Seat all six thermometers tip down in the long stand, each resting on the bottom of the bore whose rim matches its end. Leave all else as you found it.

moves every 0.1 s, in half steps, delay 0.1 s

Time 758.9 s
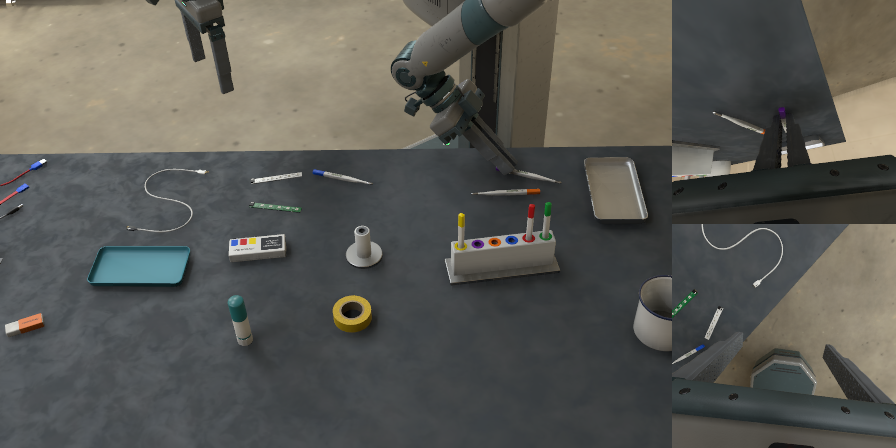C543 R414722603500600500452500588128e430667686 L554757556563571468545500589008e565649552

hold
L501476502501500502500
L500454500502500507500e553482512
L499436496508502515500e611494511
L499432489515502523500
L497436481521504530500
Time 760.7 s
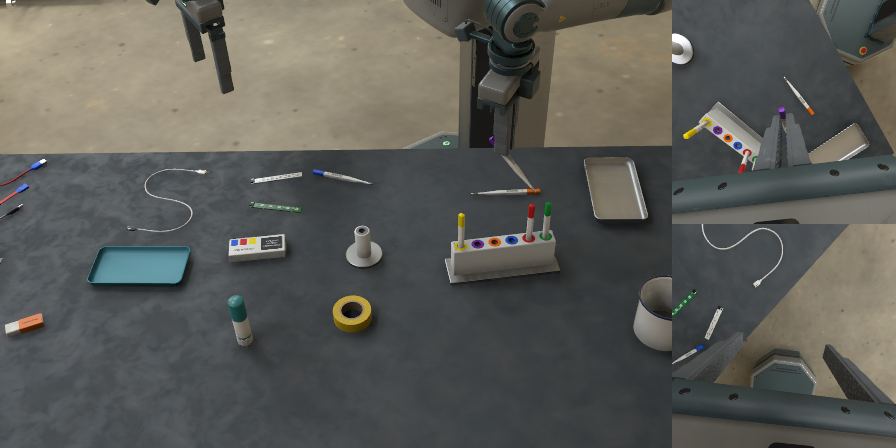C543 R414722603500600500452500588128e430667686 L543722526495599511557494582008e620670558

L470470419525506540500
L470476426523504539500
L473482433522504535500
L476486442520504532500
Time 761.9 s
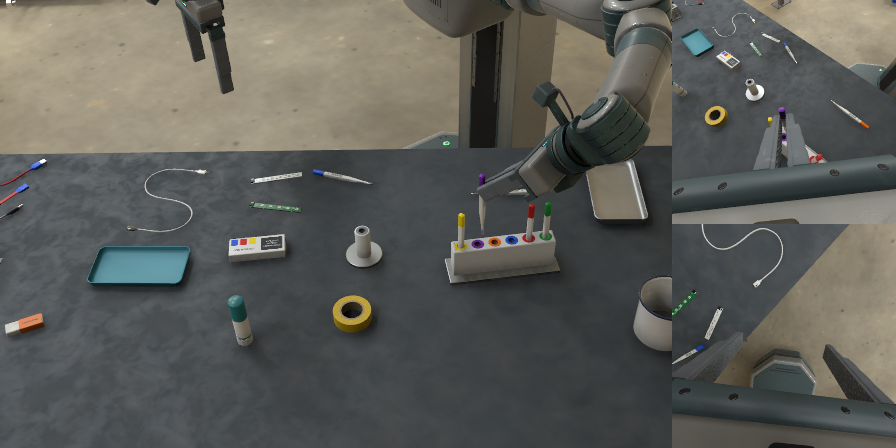C543 R414722603500600500452500588128e430666686 L531717495448571547565498576008e593676544

hold
hold
hold
hold
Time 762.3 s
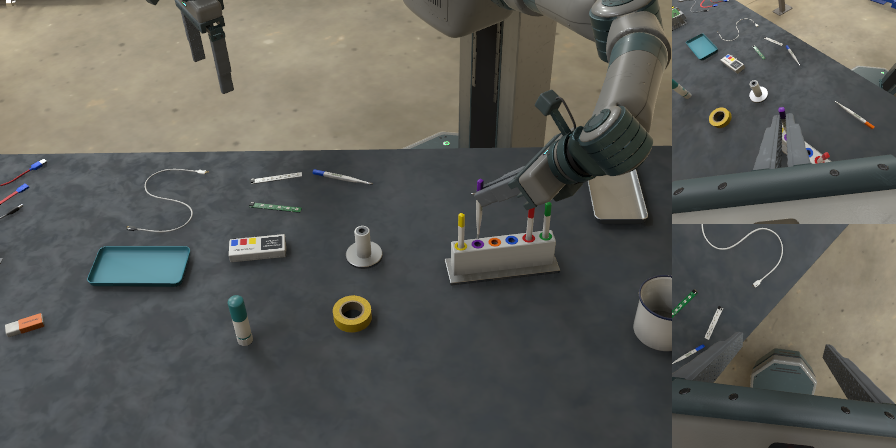C543 R414722603500600500452500588128e430666686 L530717494447571547565499576008e593676544

hold
hold
L502496507
hold
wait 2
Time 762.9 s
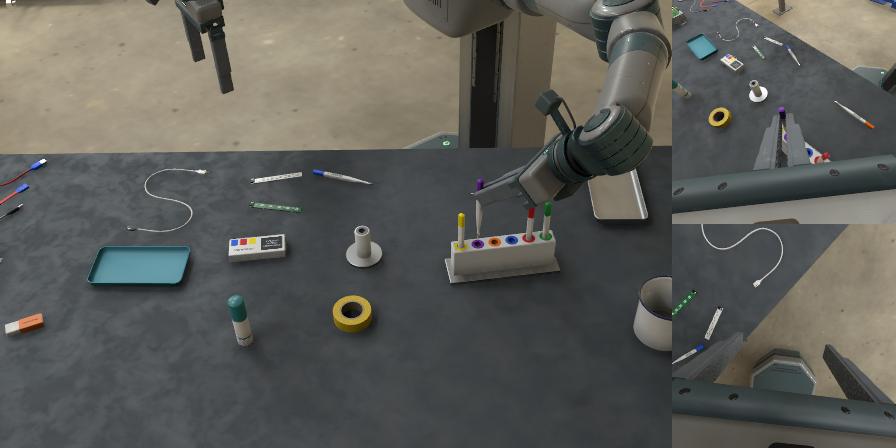C543 R414722603500600500452500588128e430666686 L530717494447571547565499576008e593676544

L500510506
L500522506
L501538504
L501546502
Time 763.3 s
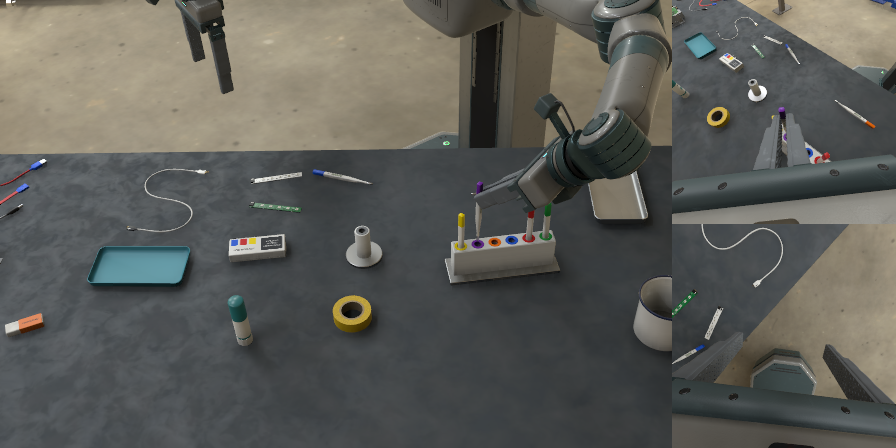C543 R414722603500600500452500588128e430666686 L530721494447571547565499576008e594678544

L501552504
L501554504
L503548505
L503538505
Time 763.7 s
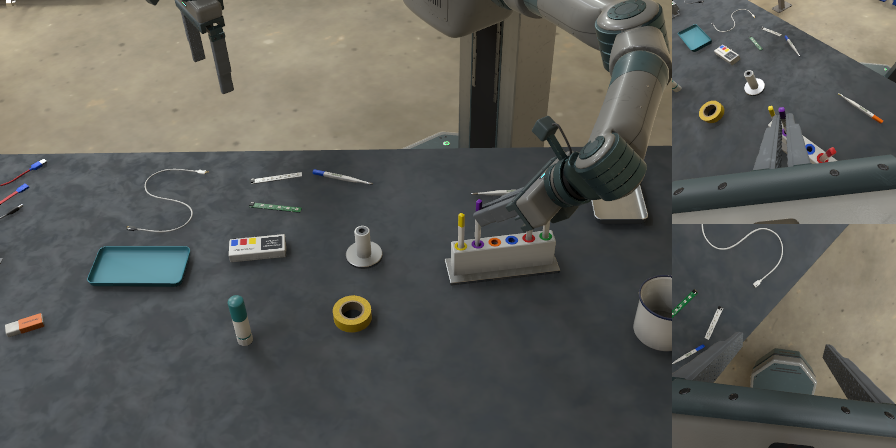C543 R414722603500600500452500588128e430666686 L530730494447571547565499576008e596682543

L501524504
L501516504
hold
L501502504498500501510
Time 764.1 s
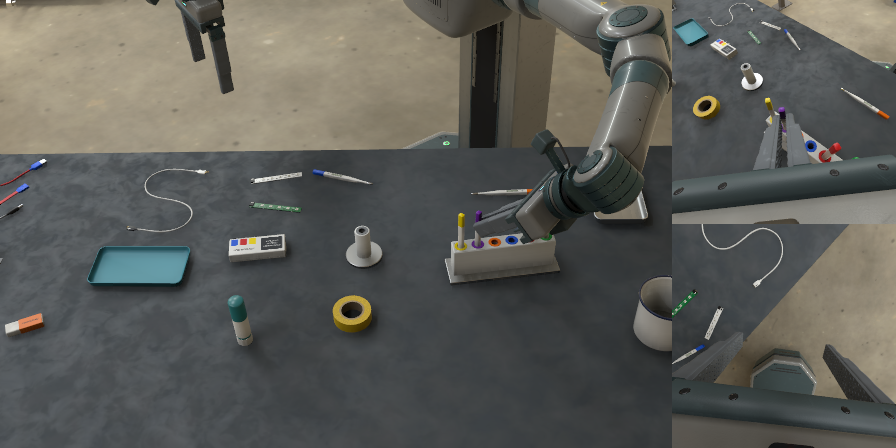C543 R414722603500600500452500588128e430666686 L530734494447571547565499576008e596684543

L501500504498500499508
hold
L501498504500500500500
hold
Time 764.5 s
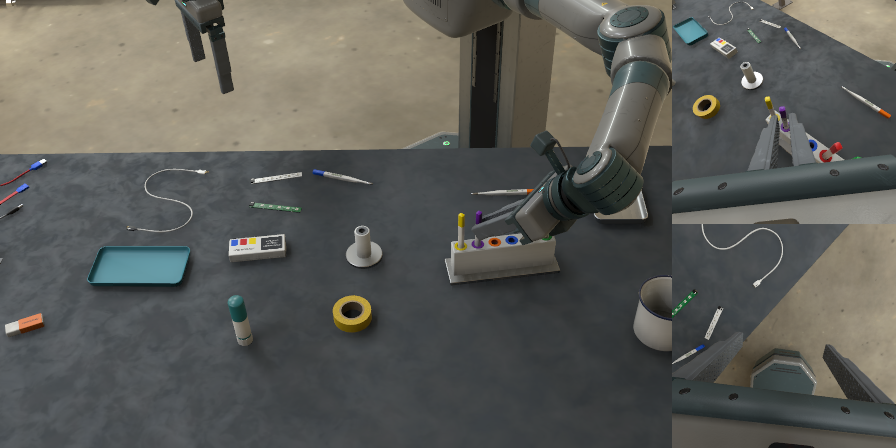C543 R414722603500600500452500588128e430667686 L530735494447571546565499576016e596684543

hold
hold
L511480499
L519464493499500498500
L513438497492496490500e493474502
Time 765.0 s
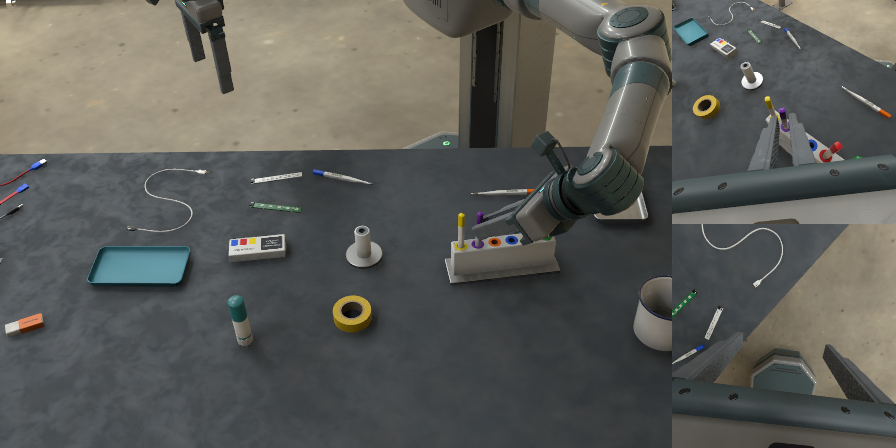C543 R414722603500600500452500588128e430667686 L531734494447571547565499576016e596683543

L501424511487494480500e510466511
L479420534481492470500e523462516
L460426556478492465514
L441442573476492465500
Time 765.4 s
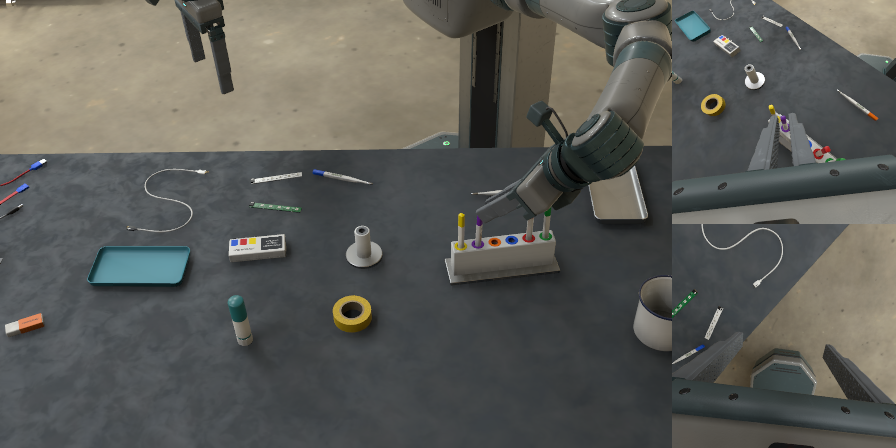C543 R414722603500600500452500588128e430667686 L531723494453578540563498578016e598679545

L432454585478492467500
L424468591479492470500
L421480595483492471500
L416490596483492473500
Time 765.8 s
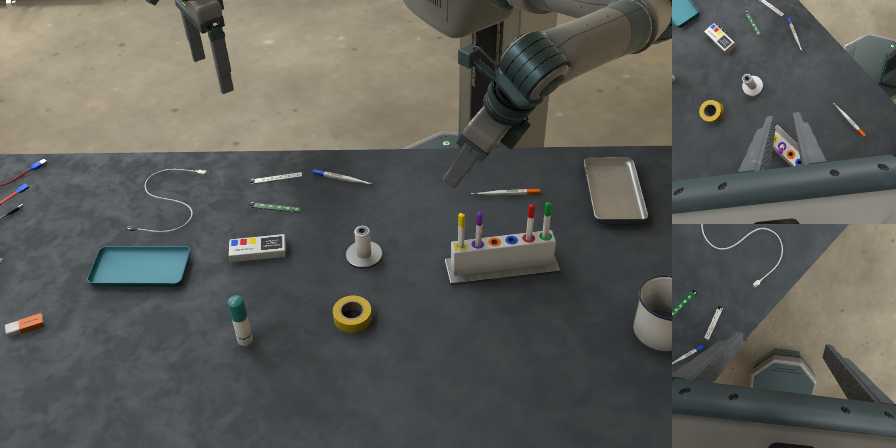C543 R414722603500600500452500588128e430667686 L519715507469591527558496581030e600670548

L414498597484494475500
L413506599484494475500
L413512599486494476500
L414520597486494476500e395414530
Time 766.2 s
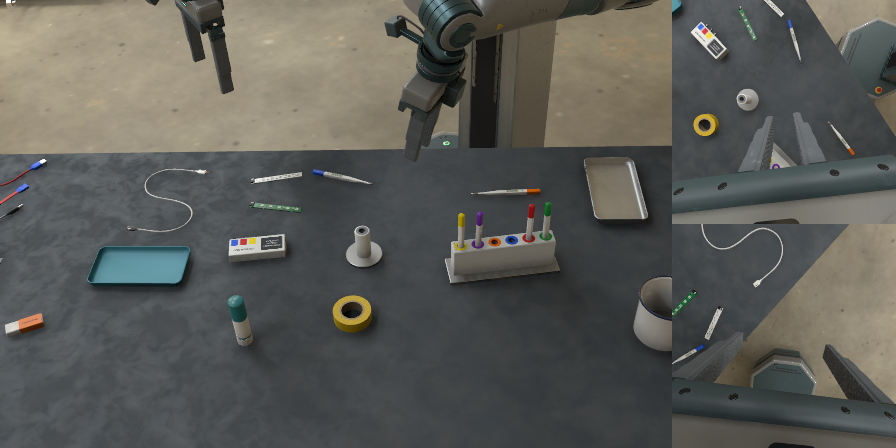C543 R414722603500600500452500588128e430667686 L503714525486598514553496584030e588652553

L414528597485494477500
L414536595485494477500
L417542594486492476500e366462522
L418552590484492475500e360494506
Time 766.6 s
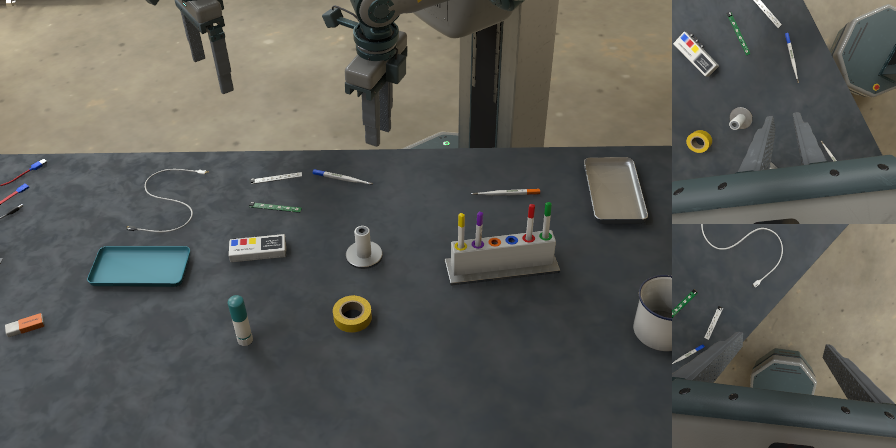C543 R414722603500600500452500588128e430667686 L488719541501600504549496587030e567639559

L421562586484492473500e356524495
L428574582483494473500e353542492
L434582576483494473500e351560493
L446594564483494473500e355574494
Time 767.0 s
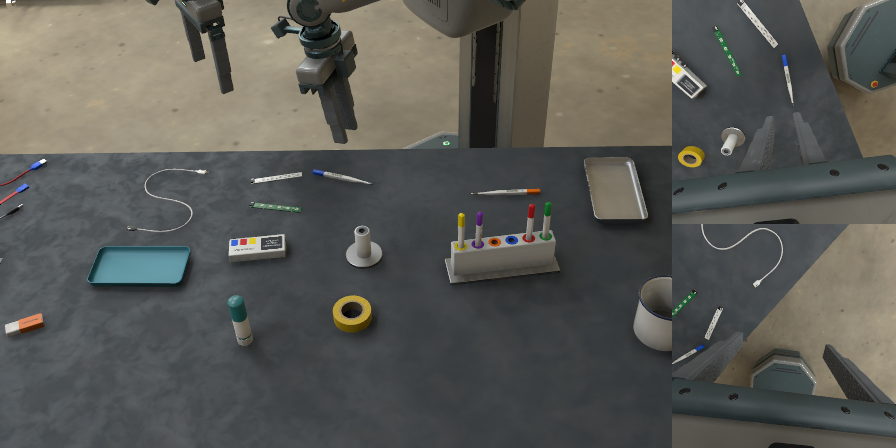C543 R414722603500600500452500588128e430667686 L475731556518598494545498589030e542644558

L455602552484492475500e364574505
L472596534487494480500e394570503
L484580521491496487500e428564497
L495548511e463548492
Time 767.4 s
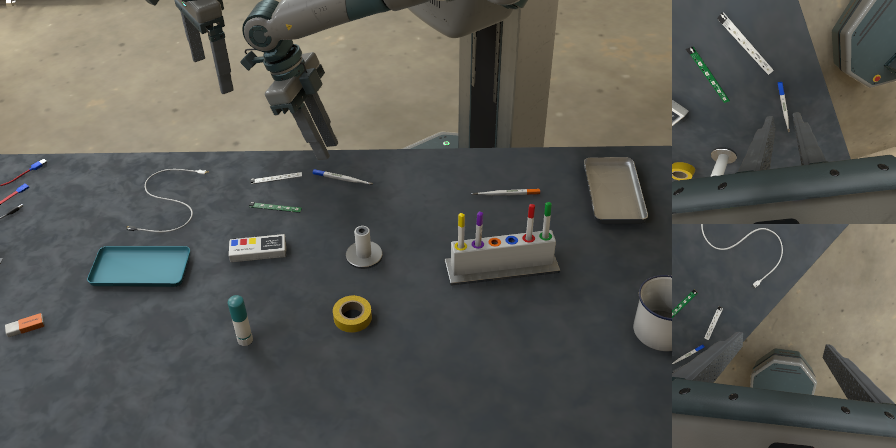C543 R414722603500600500452500588128e430667686 L468746563532594486541500591030e526653559

hold
L501504502
L501498502500500500500
hold
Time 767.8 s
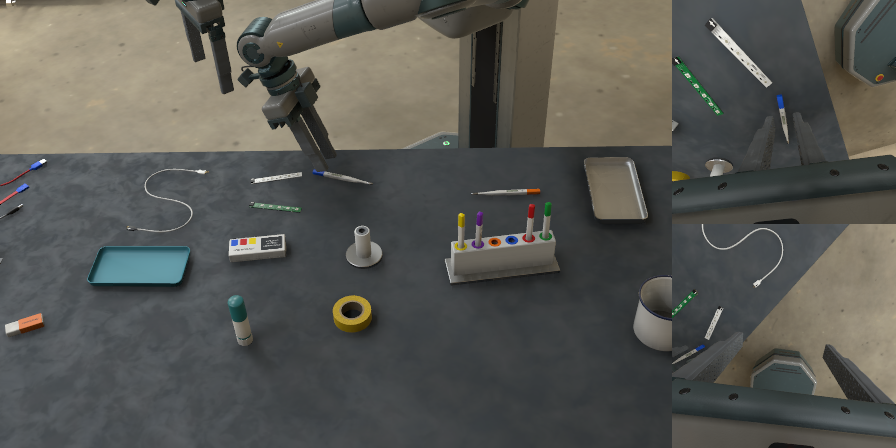C543 R414722603500600500452500588128e430667686 L467752564534593485541500591030e522658558

L499502502
L500518500
L500534500
L500534500
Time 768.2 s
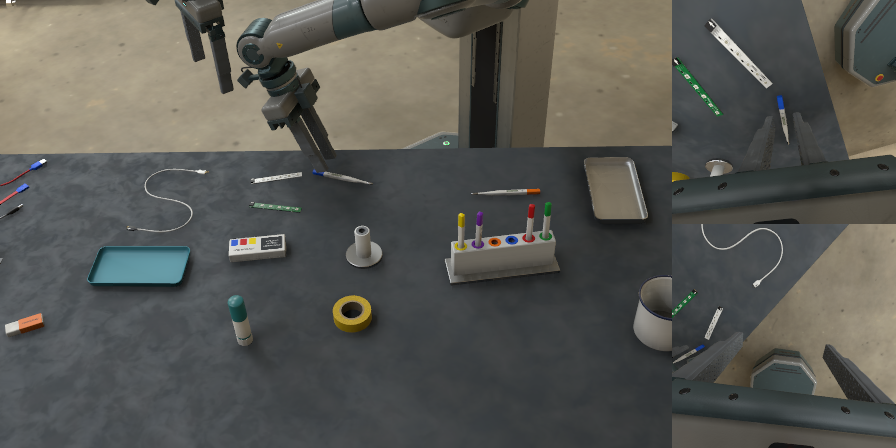C543 R414722603500600500452500588128e430667686 L467754564534593485540500591030e521660558

L501524502
L501510502
hold
hold
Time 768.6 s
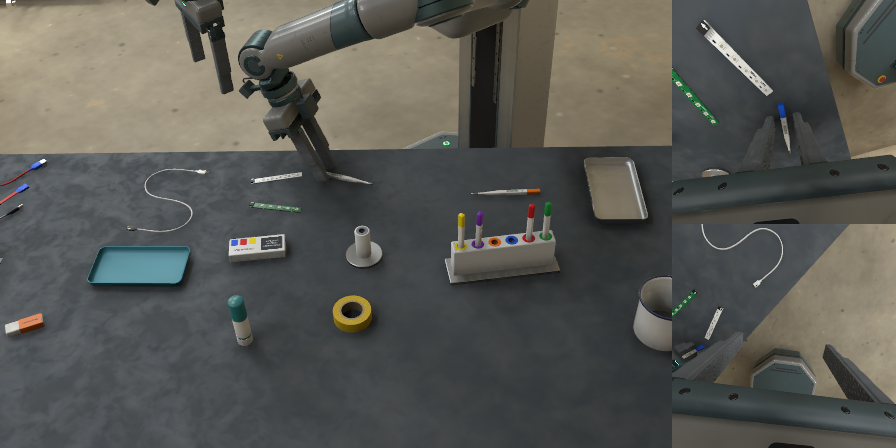C543 R414722603500600500452500588128e430667686 L467758564535593485541500591030e520661557

L499498502500500500470
hold
hold
hold
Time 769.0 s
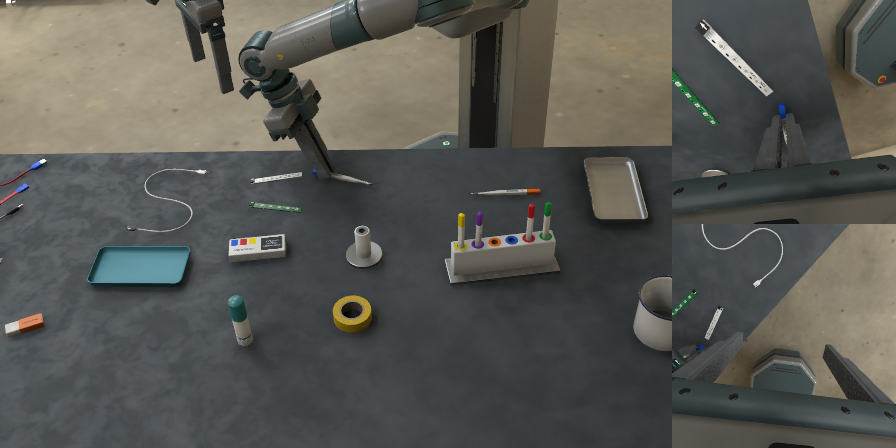C543 R414722603500600500452500588128e430667686 L467759564534593485540500591008e520661557

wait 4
L502496501
hold
hold
hold
L501476502498498501500
L501456502493494504500
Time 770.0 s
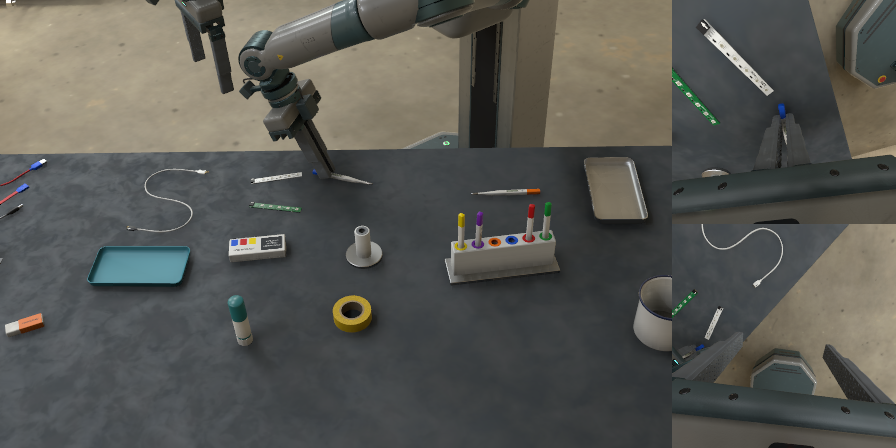C543 R414722603500600500452500588128e430667686 L467758564534593485540500591008e520661557

L506444500485484508500
L511446497480476513500e523466506
L516454494475470516500e528468503
L517458490473468517500e530480496
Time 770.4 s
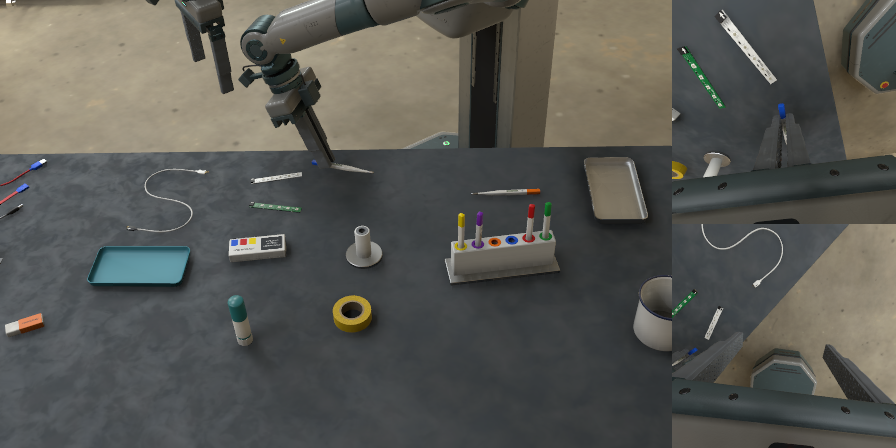C543 R414722603500600500452500588128e430667686 L468750563531593480531510595008e525654558

L520462487473466517500e531490492
L523464485473466517500e531488494
L527464483471466517500e529482500
L530464479471466517500
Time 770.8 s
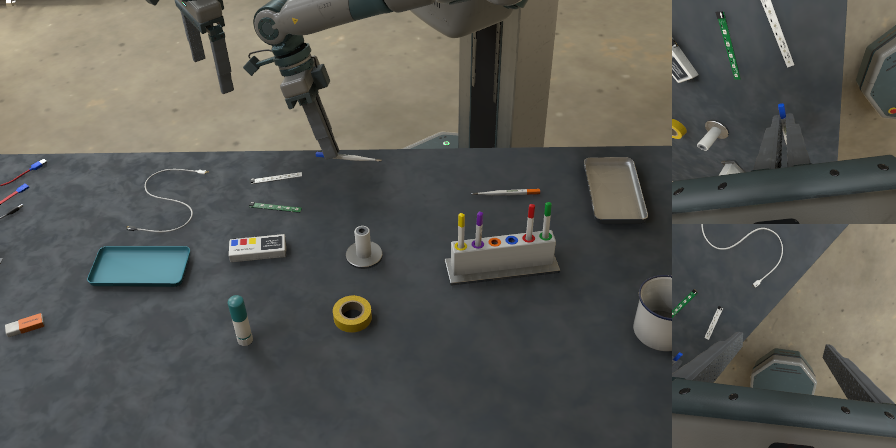C543 R414722603500600500452500588128e430667686 L471744560526592470510528596008e531651558

L533464478471466517500
L536464474471466517500e533488494
L541466472470466519500e537502485
L542466468470466519500e537504485
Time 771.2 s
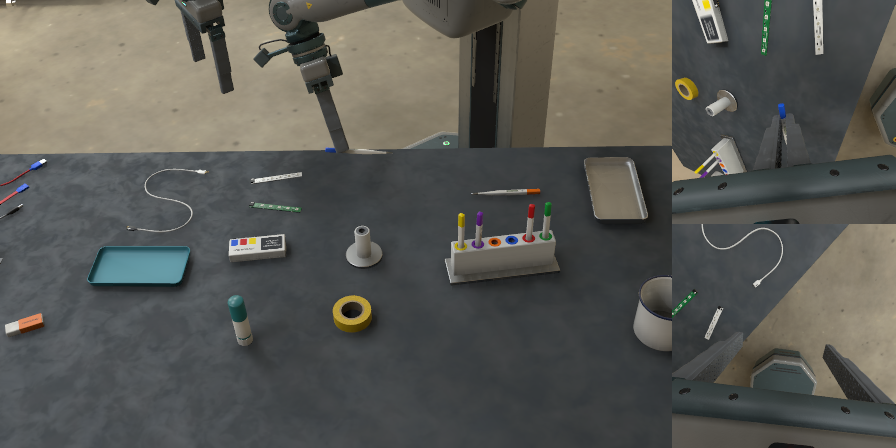C543 R414722603500600500452500588128e430667686 L477738556523588459487544589008e538648557

L544468466470466519500
L544468466471466517500
L547468465471466517500
L548470461471466517500
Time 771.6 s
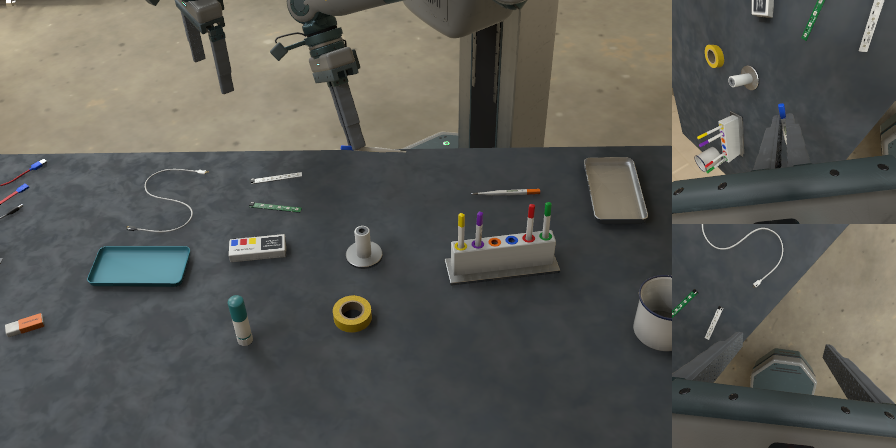C543 R414722603500600500452500588128e430667686 L485733550523583449464556575008e545646556

L550470460470466519500
L551470458470466519500e532496496
L553472458470466519500e531500494
L555472457471466517500e527492501
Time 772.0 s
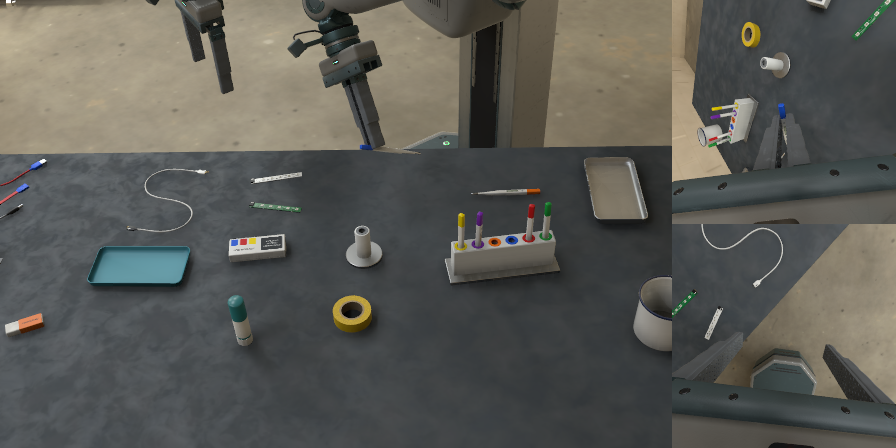C543 R414722603500600500452500588128e430667686 L492729543524577441446562557008e550645556

L556474455471464517500e524488504
L554474454470466519500
L556476455470466519500
L556478453470466519500
